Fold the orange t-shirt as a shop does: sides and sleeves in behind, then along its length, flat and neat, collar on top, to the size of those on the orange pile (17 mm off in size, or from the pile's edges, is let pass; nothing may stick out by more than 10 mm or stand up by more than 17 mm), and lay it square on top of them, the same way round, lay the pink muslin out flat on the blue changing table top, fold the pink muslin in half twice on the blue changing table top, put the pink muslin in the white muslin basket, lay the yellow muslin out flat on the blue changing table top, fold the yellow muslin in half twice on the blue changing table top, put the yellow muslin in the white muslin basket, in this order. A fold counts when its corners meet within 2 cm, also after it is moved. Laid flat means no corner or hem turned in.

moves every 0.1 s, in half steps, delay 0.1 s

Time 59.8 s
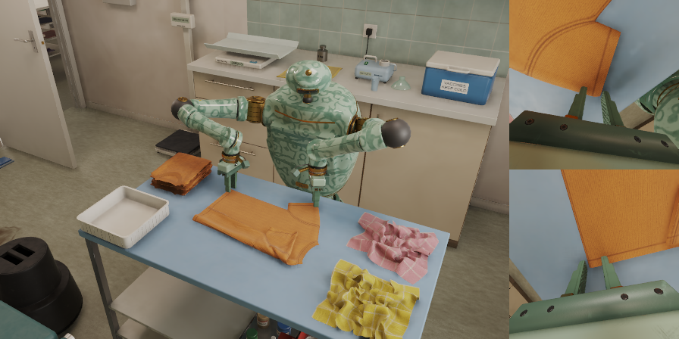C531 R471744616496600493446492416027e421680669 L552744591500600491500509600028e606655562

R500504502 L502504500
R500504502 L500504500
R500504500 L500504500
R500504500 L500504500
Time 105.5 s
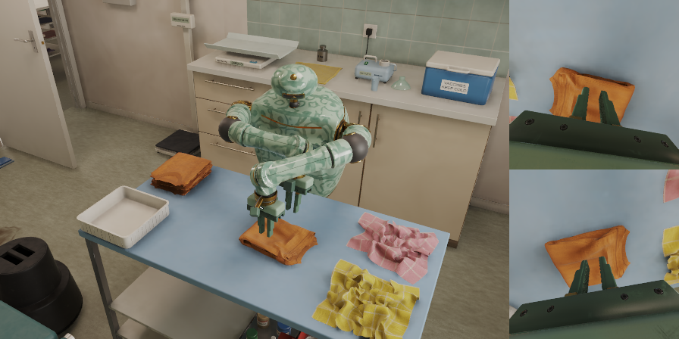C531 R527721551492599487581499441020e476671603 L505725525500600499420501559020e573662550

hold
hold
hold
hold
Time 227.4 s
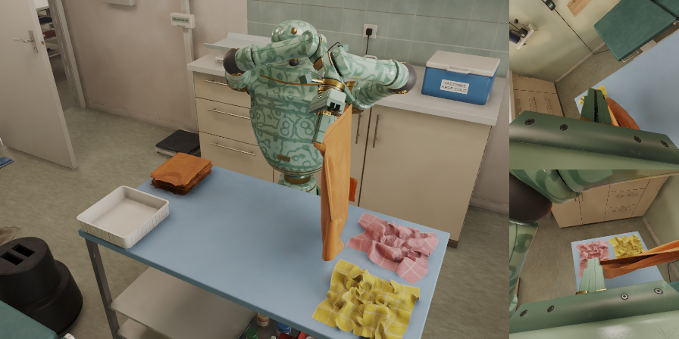C531 R572634571554568450448481417000e480619629 L538634505474574439470554579003e608616578

R470526516506500506500 L470524516502502502500
R470528516506500506500 L472526516502502504500
R470530518506500506500 L470530518504502504500
R468532520506500506500 L468532520504502504500
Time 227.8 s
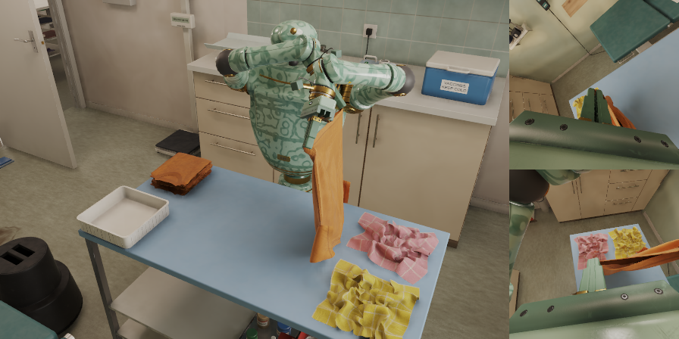C531 R565640575551572453449482416000e472620629 L531640509471575440470552580003e607618576

R464536520506500508500 L464534520504502504500
R462538520508500508500 L464536520504502504500
R462538522508500508500 L462538522504502504500e488506494
R462540522508500508500 L460538522504504504500
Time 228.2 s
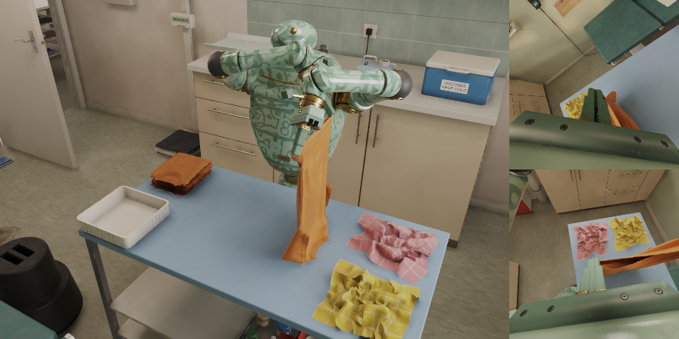C531 R558647578548576456449483415000e467621629 L524648512469576443469549582003e605620574

R460542524508500510500 L460540524504504504500
R458544524510500510500 L460542522504502504500
R456544524510500510500 L458544522504502504500
R454546524510500510500e466518502 L454546524504502504500
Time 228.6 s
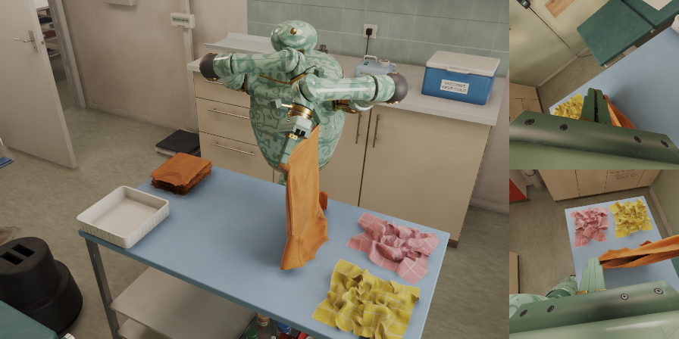C531 R549657583543582461450485415000e459623630 L515656517465577446470546584003e602622572

R454550526510500512500 L452548526504502504500
R454552526510500512500 L454550526504502504500
R452552526510500512500 L454552526506502504500
R450552526512500512500 L452552526506502504500
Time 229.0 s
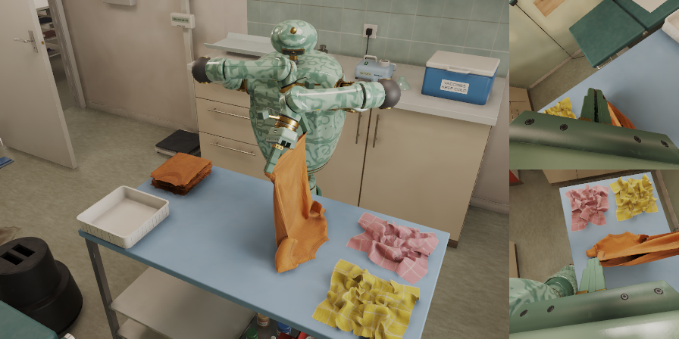C531 R539668588536587467451487414000e452626630 L505667522463577449470542586003e596626570

R450552526512500512500 L450552528504502502500
R450554528512500512500 L450554528504502502500
R450554528510500512500 L450554526504502504500
R450556528510500512500 L450556526504502504500
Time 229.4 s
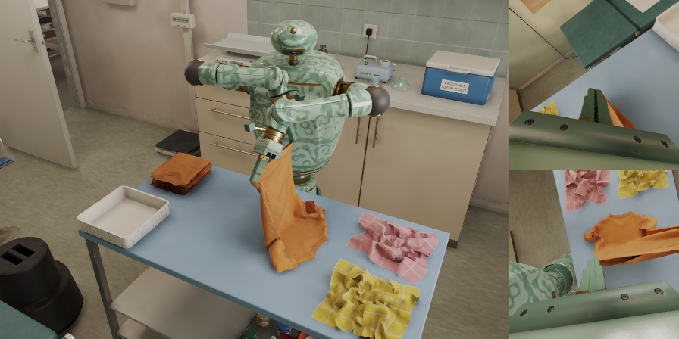C531 R527681594527593475452490413000e443630633 L493680528460578452470538588003e586632567

R450554526510500512500 L450552528504502504500
R448556528512500512500 L448554528504502506500
R448556530510500510500 L448554528502502508500
R448556530510500510500 L448554528502502508500
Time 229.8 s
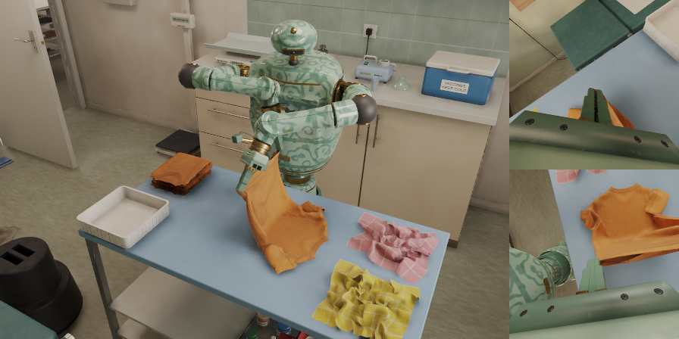C531 R517691599521596481453493412000e439633635 L483691533457578455470535589003e579636566

R448554528508500510500 L448554528502504506500
R450552528508500510500 L450552526502504506500
R452554528508500510500 L452552526502502506500
R452554526510500510500 L452552526502502508500
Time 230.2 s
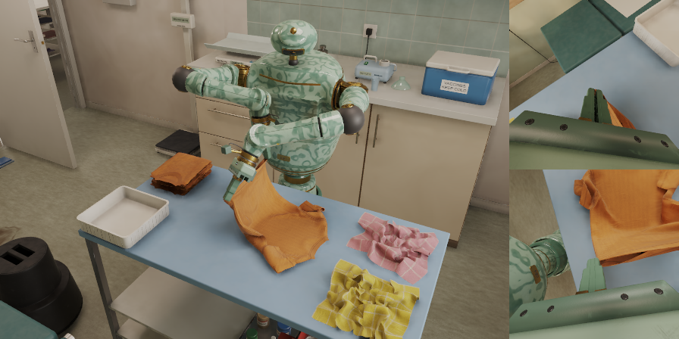C531 R505704606513598488454495412000e431638639 L471704539452577457470532590003e568646565

R452552526510500510500 L452552526500502508500
R454550526508500510500 L454550526500502506500
R454550526506500508500 L454548526502502506500
R454548526506500506500 L456546524502502508500e462536512
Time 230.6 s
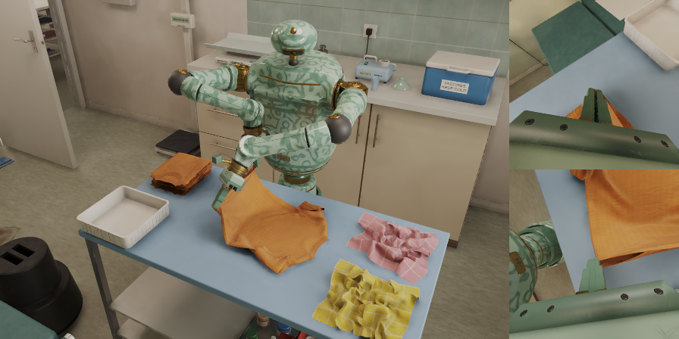C531 R495716611507600494454498411000e426642642 L461715544448575459470529591003e559655567

R456546524506500506500 L458546522500502508500
R458546524 L458546522500502508500
R460542522502500504500 L460540522500502508500
R462540522502500504500 L462540522500502510500
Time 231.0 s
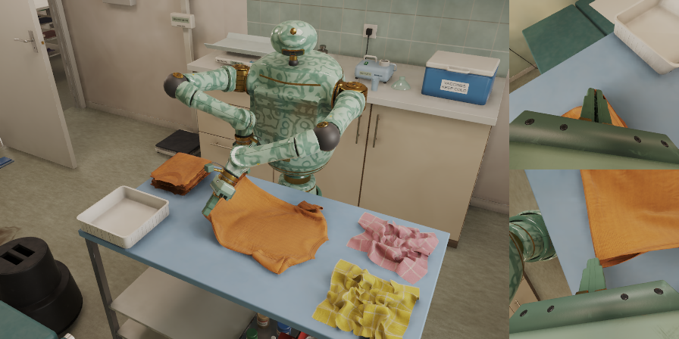C531 R487725615504600496454499411000e422645645 L453724548444572460470527591003e554662570

R464540520504500504500 L464538520500502510500
R466538520 L466538518502502508500
R468534518502500504500 L468534516502502506500
R480522514 L480520512500502504500
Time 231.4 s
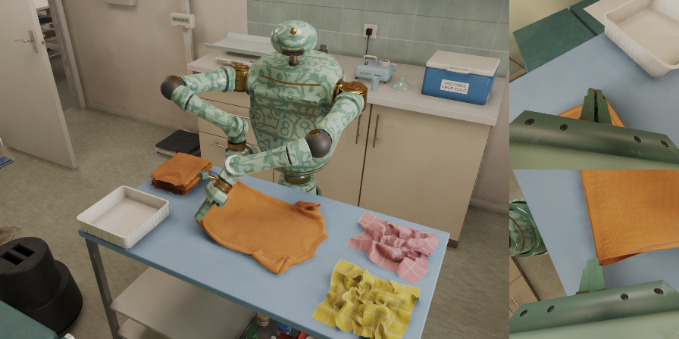C531 R479733619502600499454500411000e418650649 L445733552439569461469524592003e548670574

L494506506
hold
hold
hold
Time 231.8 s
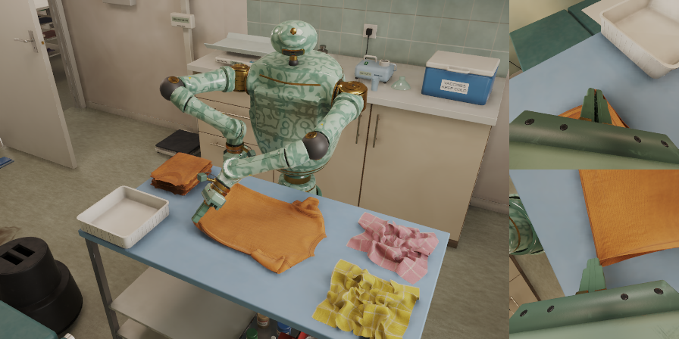C531 R477735620501600499454500411000e417651651 L443734553438568462470524592003e546673576

hold
hold
L500500498
hold
hold
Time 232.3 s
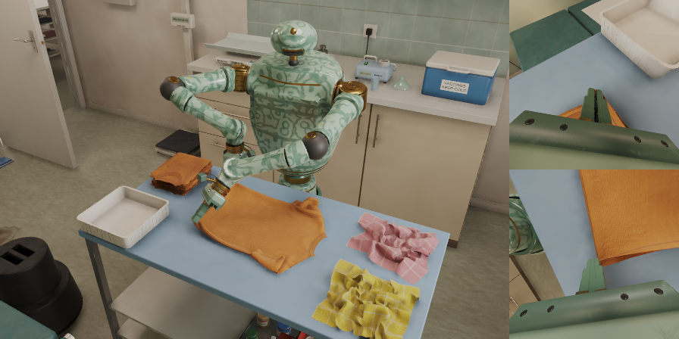C531 R477735620501600499454500411000e417651650 L443734553438568462470524592003e546673576

hold
hold
R496504502 L496502502
R494510504 L492508502
R490516506 L490512502
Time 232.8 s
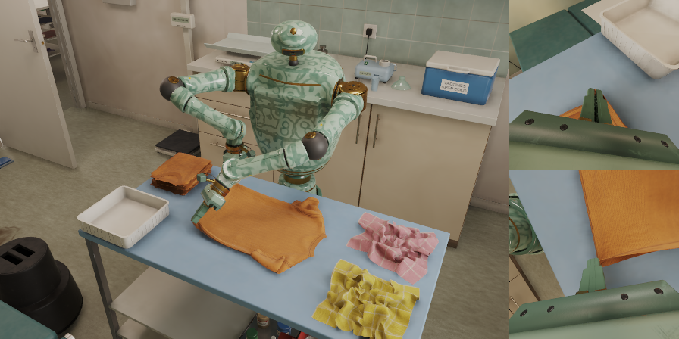C531 R477736621501600499454500411000e417651651 L442735553438568462470524592003e545674576

R488518506 L488514500502498502500
R488520508 L486516500
R486522508502500502500 L486516502
R486522508 L486516502
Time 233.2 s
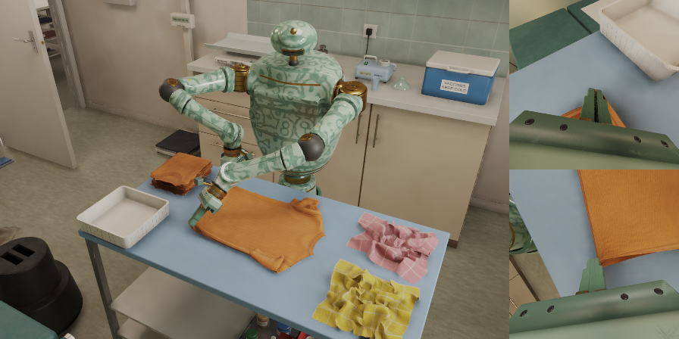C531 R474741622500600500454500411000e415654652 L439739553438568462469523592003e542677580

R488520506 L486514500500500502500
R490516506 L490514500
R492512504 L492512502
R496506504
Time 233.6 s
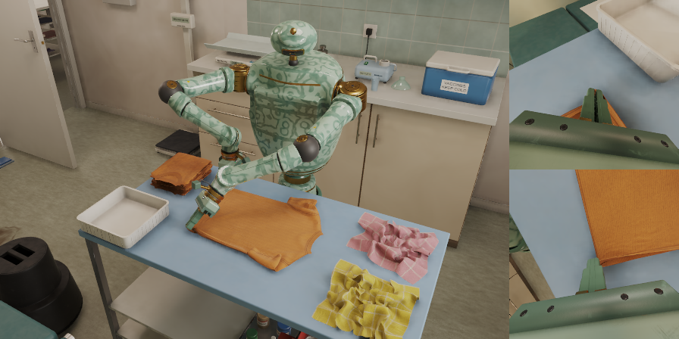C531 R472744623500600500454500411000e415655653 L437742553437568462469523592003e539679582

R498502502
hold
hold
R500500502500500500510 L498502498502502500507
R500500502500500500512 L496504496502502500517
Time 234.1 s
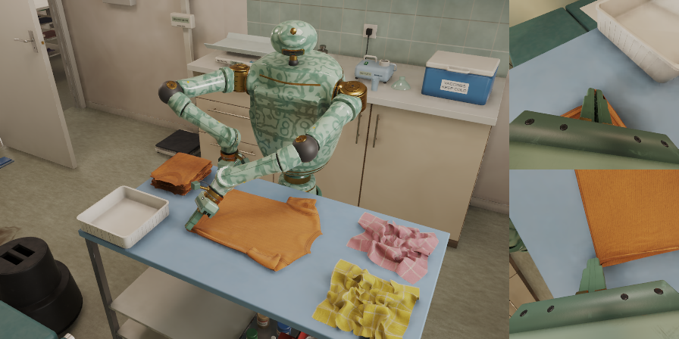C531 R471745623500600500454500411000e414656654 L437742553437568462469523592003e539680583

R498500504 L492504496500500502500
R496498506 L488502496498500504500
R492498510 L484502494498500504500
R488496512500500500504 L480500490496500504500
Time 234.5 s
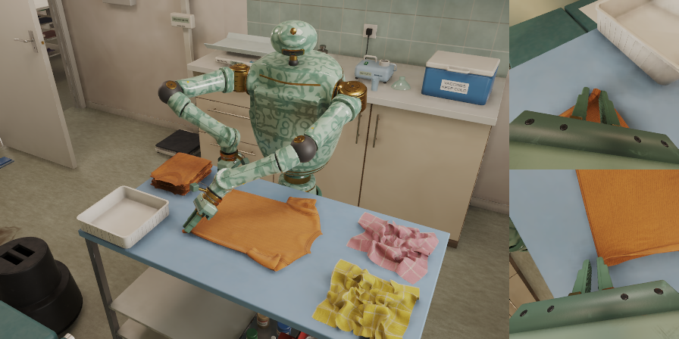C531 R471745624500600500454500411012e414656655 L435743552436567463469522593020e537681585

R484492514 L480496490496500504500
R484484514 L484488492498500504503
R486470512 L492472496500500500500
R490454508500500500504 L502456502504500494500
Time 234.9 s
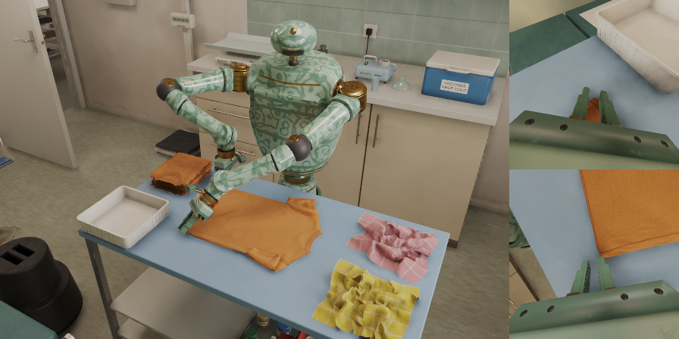C531 R467743626500600500454500411016e411655659 L431743550434565462469523592023e533682589

R494440502e496454518 L518444508504500488500
R496438496e502456512 L530440512504498484500
R498458496 L524458508502498488500
L510484504
